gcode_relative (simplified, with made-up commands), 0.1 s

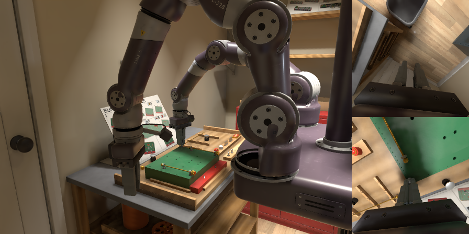R 549 -265 93, 0 0 -100, 27 96 0, 5. L 347 275 180, 0 0 -100, -40 92 1, 20. Base. Camera -58 684 494, 54 -81 -24, -84 -55 -3

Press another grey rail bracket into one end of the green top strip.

T1 G91 G1 X0.3 Y0.2 Z-0.3 A0.1 B0.1 C4.1 S0.0
